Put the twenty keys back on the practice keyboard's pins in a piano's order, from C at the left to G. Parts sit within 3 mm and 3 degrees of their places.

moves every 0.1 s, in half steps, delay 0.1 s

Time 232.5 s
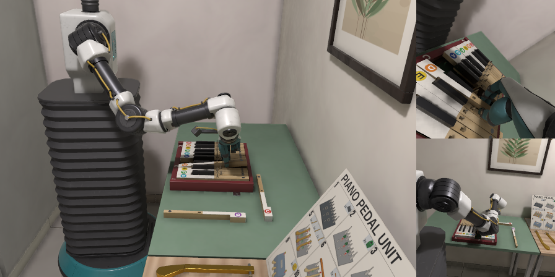C524 R515645531512599502501498600010t515534625i524559626m507558626r490543556l478542551e437603528

Ri500503499
Rm500503500r500500501l500500501
Rr500498503l501498503
Rr500499503l501497504
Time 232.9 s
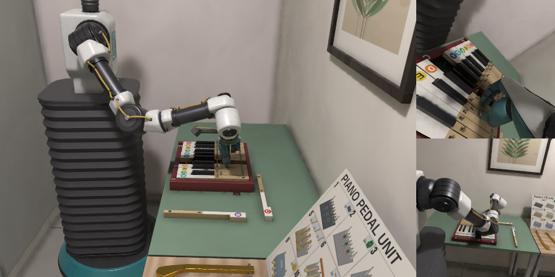C524 R515645531511599502501498600016t515531625i523562625m506562626r490543556l478542551e437603528

Rr500498506l500499504
Rl500499503
R496488501r500500504
R496474501r500500502l501500502
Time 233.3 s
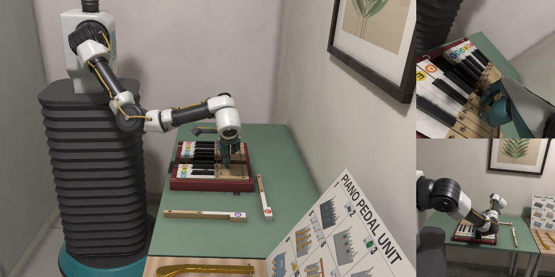C524 R515645531511599502501498600017t515531625i523562625m506563626r490540562l478540556e437603528

R500460500498504500500t500498500i500502501m500502500r500500502l501500502
R503450497498510500500r500500502
R514456490500526502500i500502500l500500502
R526474481500546502500r500500501
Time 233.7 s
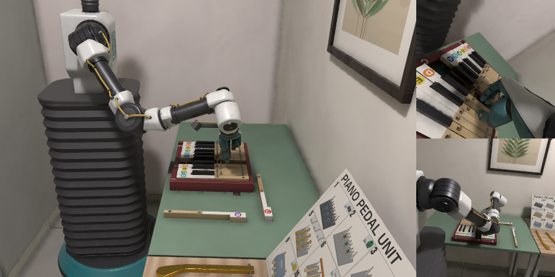C524 R515639531511599501503498600020t515530625i524564626m506564626r490541565l479539558e437602526

R538490472503566503500
R545496466503578503500
R550496463503584503500
R551496465503584503500
